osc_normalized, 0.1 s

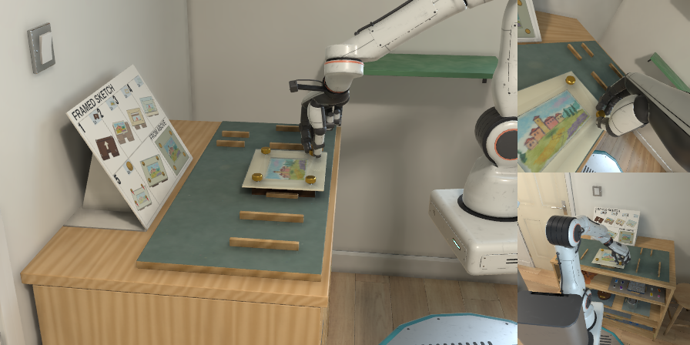R 466 -197 72, 0 -1 -100, 13 -99 1, 12, tips 19 52 176, 35 85 178, 8 85 177, -14 61 79, -31 59 73. Base. Camera 709 1332 664, -6 -92 -39, -100 7 -1

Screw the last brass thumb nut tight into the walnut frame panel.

[0.000, 0.000, 0.000, -0.007, -0.009, -0.035, 1.00, 0.000, 0.000, 0.000, 0.000, 0.000, 0.000, 0.000, 0.000, 0.000, 0.000, 0.000, 0.000, 0.000, 0.000, 0.000, 0.000, 0.000, 0.000]
